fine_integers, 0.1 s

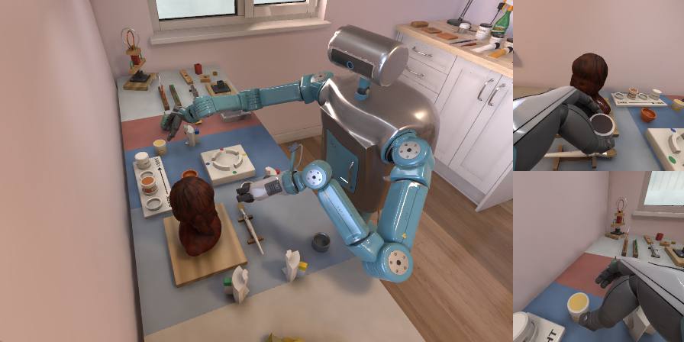R 742 -364 90, 63 0 -78, 0 -100 0, 63, tips 15 8 124, 21 86 125, 4 87 126. L 574 92 140, 18 -72 -67, -97 -24 0, 40, tips 15 -18 125, 21 -73 125, 4 -72 125. Base. Camera 799 670 759, -30 -69 -66, -93 38 2
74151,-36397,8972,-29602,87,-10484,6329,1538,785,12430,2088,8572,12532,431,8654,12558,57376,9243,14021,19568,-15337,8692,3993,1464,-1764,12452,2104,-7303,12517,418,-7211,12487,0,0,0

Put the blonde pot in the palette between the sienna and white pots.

74956,-36444,8072,-29596,76,-10485,6380,1544,749,12430,2085,8593,12532,435,8675,12560,57370,9249,14036,19570,-15336,8692,2503,1615,-3391,12201,2043,-6240,12312,420,-6652,12317,-11,-11,0
